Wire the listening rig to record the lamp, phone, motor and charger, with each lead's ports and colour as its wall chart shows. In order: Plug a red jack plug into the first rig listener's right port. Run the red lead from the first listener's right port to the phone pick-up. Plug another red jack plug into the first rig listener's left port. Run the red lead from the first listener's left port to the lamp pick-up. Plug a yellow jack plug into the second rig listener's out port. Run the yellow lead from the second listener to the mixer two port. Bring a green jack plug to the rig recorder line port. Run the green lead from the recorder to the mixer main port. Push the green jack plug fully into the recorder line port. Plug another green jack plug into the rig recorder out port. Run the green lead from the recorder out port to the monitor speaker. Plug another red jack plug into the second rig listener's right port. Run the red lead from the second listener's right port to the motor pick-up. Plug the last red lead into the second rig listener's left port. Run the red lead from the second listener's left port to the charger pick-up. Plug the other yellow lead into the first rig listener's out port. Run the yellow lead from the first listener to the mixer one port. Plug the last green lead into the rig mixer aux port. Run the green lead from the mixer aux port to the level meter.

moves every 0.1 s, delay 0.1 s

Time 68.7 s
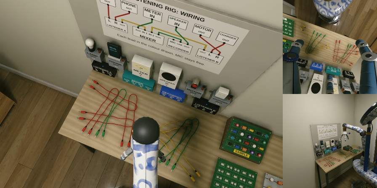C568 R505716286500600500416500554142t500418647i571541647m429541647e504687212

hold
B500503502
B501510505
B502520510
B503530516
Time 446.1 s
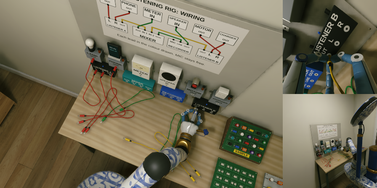C568 R575795347539507592497600493007t500488631i509505631m489506631e516719270

R504500510t500516488m521489481
R505500513
R504500512t500515489m521489482
R503500508i481488483
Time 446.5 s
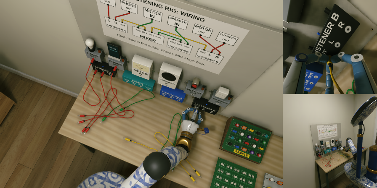C568 R576795348539507592497600493007t500489631i509506630m489505631e517720271

R502500505
R500500501
R499500500
R500500500
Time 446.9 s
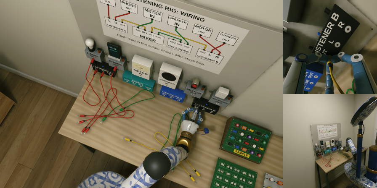C568 R576795348539508592497600493007t500489631i509506630m489505631e516720271

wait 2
Rt500511493i487492489m515492489
Rt500503499i496498498m504498498
Rt500499500i501500500m499500500
Rt500498500i501501500m499501500
R500500501t500498500i502501500m499501500
Rt500497500i502501500m498502500
Rt500496500i503502500m497502500
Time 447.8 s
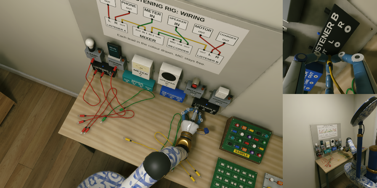C568 R576795348539508592497600493010t500486632i510507631m487506632e517719270

hold
Ri503502500
Ri503501501m499501500
Rt500499501m499501501
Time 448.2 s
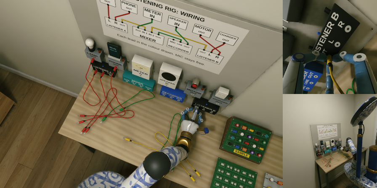C568 R576795348539508592497600493017t500483632i513508631m485508632e516720270

Ri502500501
Rm500501501
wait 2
R498500495t500499500i501501501m499501500
R495499489i502501501
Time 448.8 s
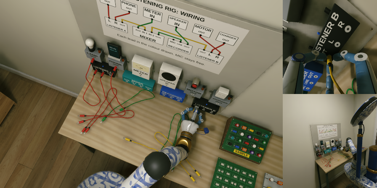C568 R576795348539508592497600493020t500482633i516509632m484509633e517720270

R493496484
R492493481t500498500i502501500m498501500
R492490478
R489491476500499499500
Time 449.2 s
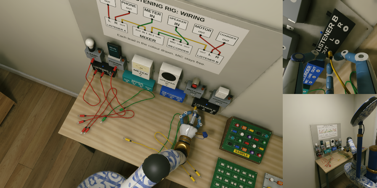C568 R573793342539508592497600493023t500480633i517510633m483510633e515716268

R479497480498495498500
R468503485494490498500
R459507485490483496500
R453509483486478494500
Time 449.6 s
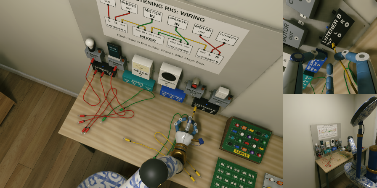C568 R564792333533511594500599489026t500479633i518510633m482510633e512710263

R453508483484475494500
R454507484483473493500
R457508485482472493500
R459508486482472493500e481488497
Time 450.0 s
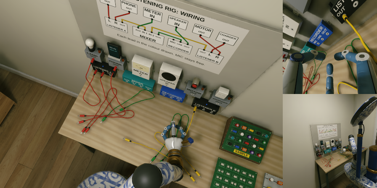C568 R543796326501530595516594470026t500479633i518510633m482510633e506704258

R460507486482472493500
R461506487482472493500
R460506487482472493500
R459507487482473493500
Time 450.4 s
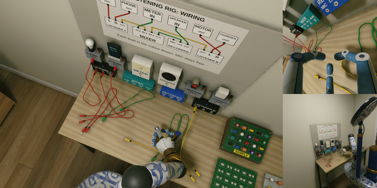C568 R524799320470555578540582458026t500479633i518510633m482510633e498698256

R456508486482473493500
R454509486483474493500
R456511486485476494500
R460514487487480495500
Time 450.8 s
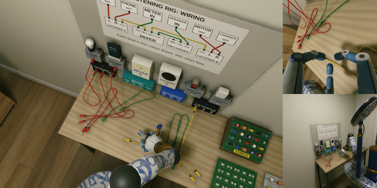C568 R504803313452575546564566460026t500479633i518510633m482510633e488695256

R471517492490486496500
R482518495494491497500
R492512498497495499500
hold
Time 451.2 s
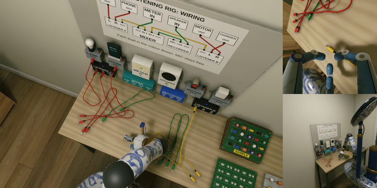C568 R491811308449583523576556467026t500479633i518510633m482510633e484695260

hold
hold
R493503506500499500500
R487507512500497500500
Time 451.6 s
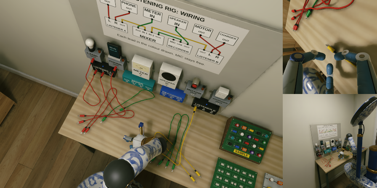C568 R490812308448583521576556468026t500479633i518510633m482510633e485696261

R487510511500497500500
R492512507
R496512503
R499511501
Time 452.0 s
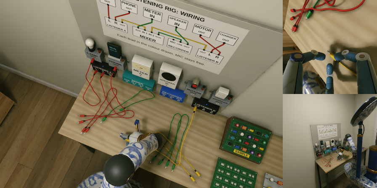C568 R485816312448583519577556470026t500479633i518510633m482510633e485698265

R500506500
hold
hold
hold
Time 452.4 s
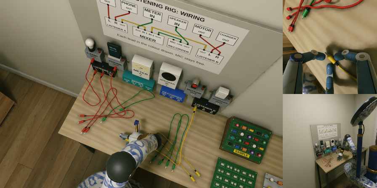C568 R485819312448583520577556470026t500479633i518510633m482510633e486699267

R500503501t500506500i496498500m505498500
R500505501500502500500
Rt500505500i496498500m504498500
Rt500504500i495499500m505499500
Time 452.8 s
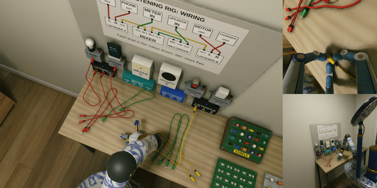C568 R485820312448583520577556469017t500485633i516507632m485507632e486700268

Rt500504500i495499500m505499500
Rt500499500i495499500m505499500
Rt500501498i498500498m502500498
Rt500503498i497499497m503499497
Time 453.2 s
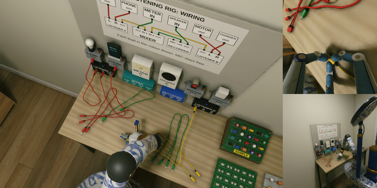C568 R485820312448583521577556469011t500486633i512506633m488506633e486700268

Rt500504498i496499497m504499497
R499496500t500504499i495499498m505498498
R500489501501501499500i494498497m506498497
R501483504503504497500i493497496m507497496
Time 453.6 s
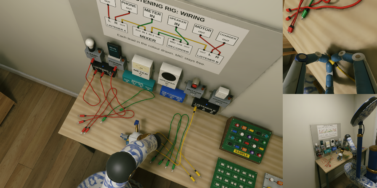C568 R485819313448583521577556469009t500489631i512506632m488506632e486699267

R501480508504508494500i492497495m508497495
R503478517505514491500t500502499i491497494m509497494
R505479526506520490500
R506482532506525491500t500503499i490496493m510497493
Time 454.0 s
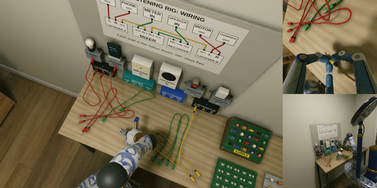C568 R487810319462586534577550460008t500490630i512505632m488505632e480694258

R506484535506529492500i489496492m511496492
R506486534507530493500i488496491m512496491
R506488533507531495500t500503499i487495491m513496491
R507489534508531497500i486495490m513496490
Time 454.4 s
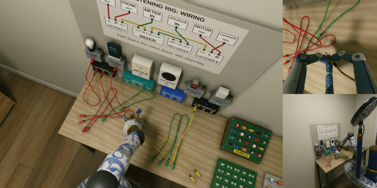C568 R490804334490585551559547434007t500491630i512505632m488505632e473690252

R506490533508530498500i486495489m514496489
R504493524506523499500t500503499i485494489m515495489e507502506
R503493518505516499500i485494488m515495488e516502503
R504493516505514500500i484494488e512503504
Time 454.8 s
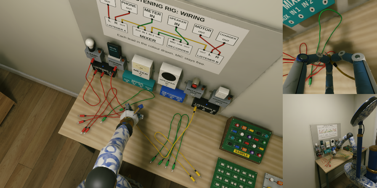C568 R493801346514580558532552421007t500491630i512505632m488505632e472691255

R502493516505513500500m516496488
R503494518506514500500
R506492527509520501500
R507491535510524501500
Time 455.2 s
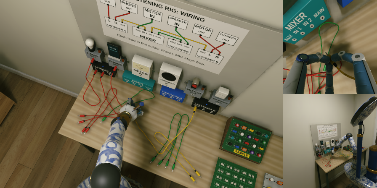C568 R496798354527575560514559420007t500491630i512505632m488505632e475693258

R507493534510521501500
R508495529508515501500t500502500i483495487
R508496523505508500500m516496487
R506498516502503499500
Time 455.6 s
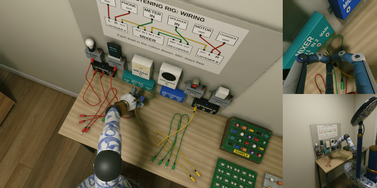C568 R500795368542568560491569428007t500491630i512505632m489505632e476698268

R503499508m517496487
R501500502501500500500
Rt500501501i483495486
hold
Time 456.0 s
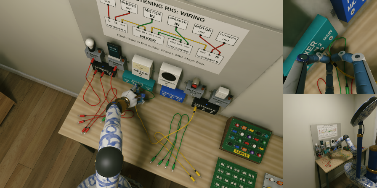C568 R501795371544567560490570429007t500492630i512505632m489505632e476700271

R501499502501500499500i484496487m516497488
R503499506503499498500t500500501
R503498508504498498500
Rt500499502
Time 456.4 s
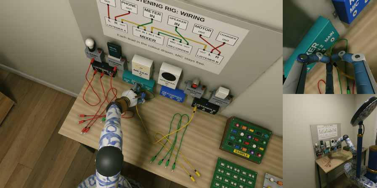C568 R502795373544565562493572431007t500492630i512506632m489505632e476700272

R500499501501499499500
R500500500
Rm516498488
hold
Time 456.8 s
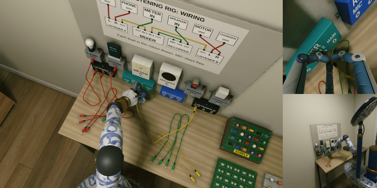C568 R502794373544563564494573432008t500490631i512505632m489505632e476700272

R500499501502500500500
R501499502503500499500
R501499502
R501500503i484497488
